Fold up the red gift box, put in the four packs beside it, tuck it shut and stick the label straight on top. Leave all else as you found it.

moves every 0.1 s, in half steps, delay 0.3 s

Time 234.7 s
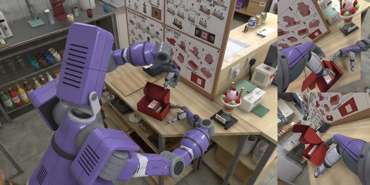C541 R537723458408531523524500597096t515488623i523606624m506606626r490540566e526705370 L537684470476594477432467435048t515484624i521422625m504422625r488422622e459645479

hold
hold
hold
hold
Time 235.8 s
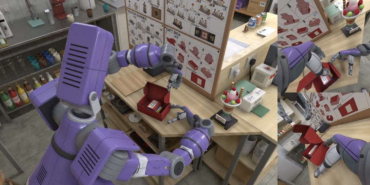C541 R536723458408531523524500597096t515488623i523606624m506606626r490540566e526705370 L538685470476594475434466433048t515484624i521422625m504422625r488422622e460645477

R509500516 L490498519500494500500
R513500532 L482496538500488500500
R497500539 L476496548500486500500e476492518
R476500534 L475498549500486500500
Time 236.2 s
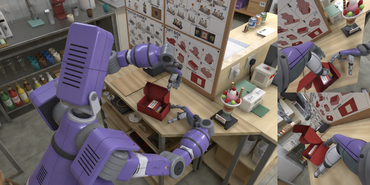C541 R537723459408531523524500597096t515488623i523606624m506606626r490540566e526704372 L538684471477594475436466431048t515484624i521422625m504422625r488422622e459645478

R469500522 L478496542500488500500
R473500513 L481496536500490500500
R482500505 L489498525500492500500
R490500503 L493498516
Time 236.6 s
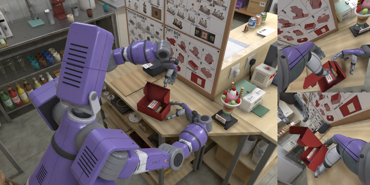C541 R534723466408531523524500597096t515488623i523606624m506606626r490540566e525702377 L533684480479594473443466426048t515484624i521422625m504422625r488422622e454644482

hold
L497500504
R498500501
L500500500
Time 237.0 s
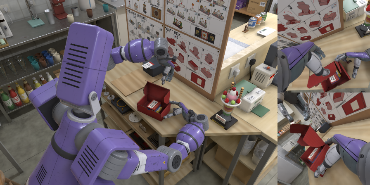C541 R532723467408531523524500597096t515488623i523606624m506606626r490540566e523704376 L531683484480594472445466424048t515484624i521422625m504422625r488422622e453644483

hold
hold
L497518502500498500500
L491534500
L483534486500498500500
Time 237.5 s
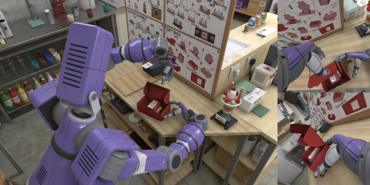C541 R531723467408531523524500597096t515488623i523606624m506606626r490540566e523704376 L531683484480594472445466424048t515484624i521422625m504422625r488422622e453644483

L476520470
L469518458
L466524452e474508515
L467530454
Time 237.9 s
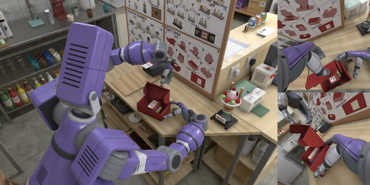C541 R531723467408531523524500597096t515488623i523606624m506606626r490540566e523704376 L529689483481594472446466423048t515484624i521422625m504422625r488422622e449648485

L472532458500500500500
L474536462507500496500
L475536464514500492500
L480528472518500487500
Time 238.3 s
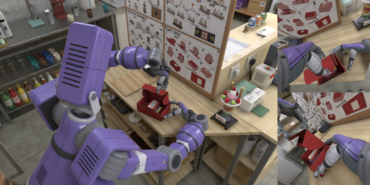C541 R531723467408531523524500597096t515488623i523606624m506606626r490540566e523704376 L522694473481594472446466423048t515484624i521422625m504421625r488422622e445651488

L486520480518500487500
L490514487518500487500m500501500
L493514488518500487500i500501500
L494514490518500487500t499499500m500502500
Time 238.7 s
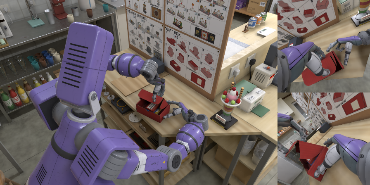C541 R531723467408531523524500597096t515488623i523606624m506606626r490540566e523704376 L518700467488598482444479420049t515485624i521422625m504421625r488422622e442653490

L495512491518500487500t499498500
L496510493518500487500e502500499
L497512495518500487500t500498500r500502500e501500502
L498512497520500486500t501494500i500503500m500502500r500506500
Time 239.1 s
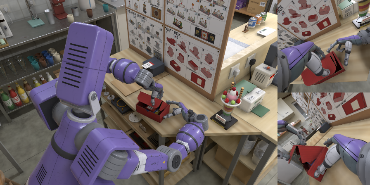C541 R531723467408531523524500597096t515488623i523606624m506606626r490540566e523704376 L516703465497600496443495418049t515485624i521422625m504422625r488422622e441655490

L497514499520500486500t501493499i500504500
L499512498523500485500t501493499i500505500m500503500r500505500
L499512498523500485500t500494499i500505499m500504499r500501500
L500510500516500488500t500494499r500501500
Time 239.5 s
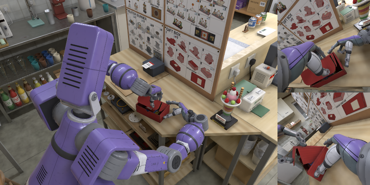C541 R531723467408531523524500597096t515488623i523606624m506606626r490540566e523704376 L516705465507599510443512418044t515483625i521424625m504423625r488425622e442656490

L503508505511500491500i500503500m500503500r500502500
L504506507506500494500i500503500r500501500
L505506509505500497500t500496500r500501500
L505506509t500495500i500503500m500502500r500501500
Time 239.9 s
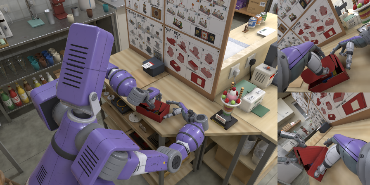C541 R531723467408531523524500597096t515488623i523606624m506606626r490540566e523704376 L516707465517596524445529421036t515478624i521428625m504427624r488428622e443658489

L507506508
Lt500494500i500503500m500503500
Lt500494499i500504500r500501500
hold
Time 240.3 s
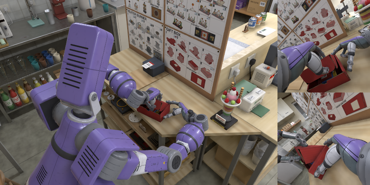C541 R531723467408531523524500597096t515488623i523606624m506606626r490540566e523704376 L517707467519594527446533423034t515477624i521429625m504428625r488429622e444658489

Lr500501500
L500504500t499496499i500502499
L498506497500500500500t499498500m500501500
L496510493502500499500i500501500
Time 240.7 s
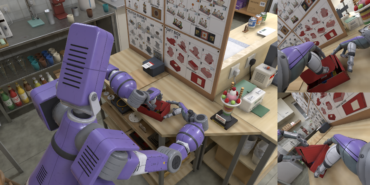C541 R531723467408531523524500597096t515488623i523606624m506606626r490540566e523704376 L518707467519594527446533422032t515477624i521430626m504429625r488430622e444659489

L496512493505500497500t500499500e505502497
L496514493508500493500i500501500
L497514495508500493500
L495516496509500495500
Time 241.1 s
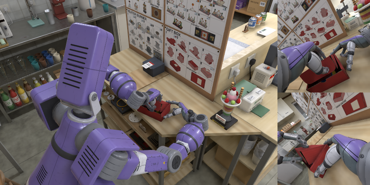C541 R531723467408531523524500597096t515488623i523606624m506606626r490540566e523704376 L517709466520594529446535423033t515478625i521430625m504429625r488431622e444659488

L498512497507500496500t500498500i499500500
L497512495505500497500t500499500
L496514493t500499500i501500500m500501500
L492516491497500502500t500500499i501500500m500499500
